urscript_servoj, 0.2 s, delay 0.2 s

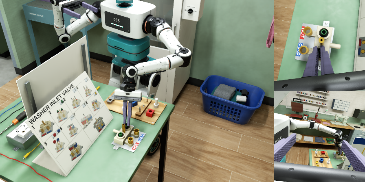R joints 46 34 5 128 -60 80 -12, 306 -82 429, -2 99 -12, 100 3 3, 128. L joints 74 60 -76 91 -121 77 61, 582 425 65, 38 22 -90, 48 -88 -1, 7. Torso joints 376. Base. Camera 1347 1070 992, -64 -49 -59, -61 79 0
servoj([0.7964, 0.5902, 0.0818, 2.2334, -1.0401, 1.3987, -0.2029]) # right
rq_move(0) # right
servoj([1.2838, 1.0554, -1.3184, 1.5952, -2.1065, 1.3511, 1.0659]) # left
rq_move(241) # left
set_torso([0.376])
set_base([0.000, 0.000, 0.0000])

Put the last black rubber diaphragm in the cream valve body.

servoj([0.7976, 0.5898, 0.0798, 2.2325, -1.0413, 1.3985, -0.2029]) # right
servoj([1.2612, 1.0511, -1.3257, 1.5856, -2.1205, 1.3250, 1.0734]) # left
rq_move(245) # left
set_base([0.000, 0.000, 0.0001])
